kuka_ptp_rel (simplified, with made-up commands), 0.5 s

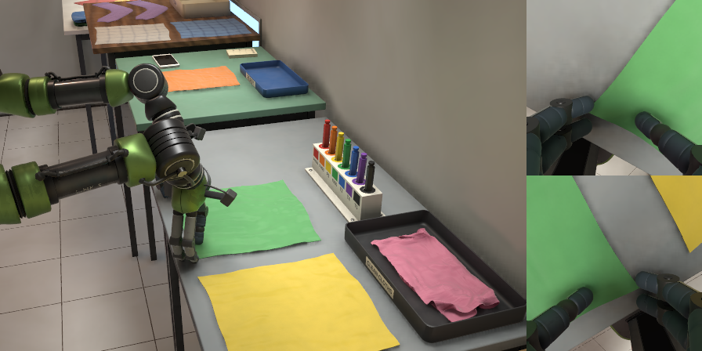R joints -11 -14 109 31 -69 127, 398 -105 18, 0 0 -100, -50 -86 0, 39, tips 0 -28 146, 12 28 147, -12 28 147. L joints -12 -13 108 31 -69 127, 405 100 17, 0 0 -100, 50 -87 0, 38, tips 0 28 146, 12 -27 147, -12 -28 147. Torso joints 683. Base. Camera 257 -1021 634, 25 85 -46, 96 -29 0

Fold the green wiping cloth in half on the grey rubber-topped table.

R: PTP_REL {A1 -0.35, A2 0.23, A3 -0.77, A4 -0.03, A5 0.62, A6 0.03}
L: PTP_REL {A1 -0.30, A2 0.14, A3 -0.28, A4 -0.09, A5 0.25, A6 0.21}
L: GRIP(38.8)
